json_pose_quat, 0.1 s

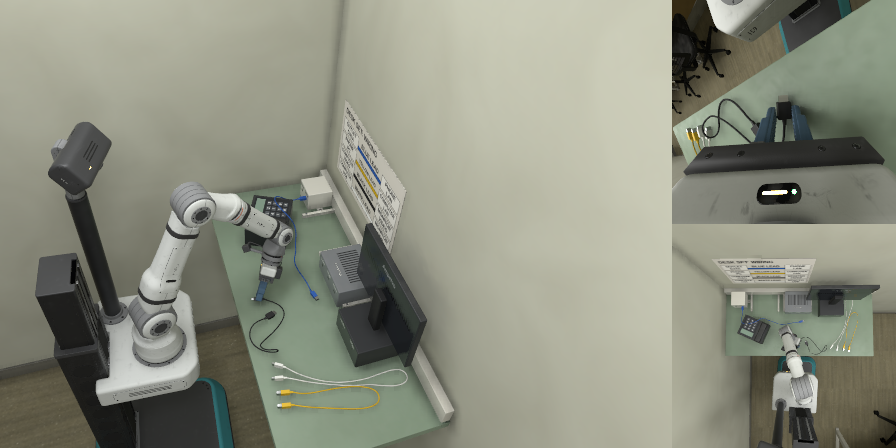R 390 62 22, -36 -39 -85, 20 86 -47, 22. Base. Camera 187 -1031 1458, 27 66 -70, 96 -28 10
{"arm": {"position": [0.390, 0.062, 0.022], "rotation": [0.155, -0.143, -0.951, 0.226], "gripper": 0.022}, "base": [0.000, 0.000, 0.000]}

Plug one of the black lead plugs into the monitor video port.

{"arm": {"position": [0.389, 0.060, 0.021], "rotation": [0.155, -0.143, -0.951, 0.225]}}
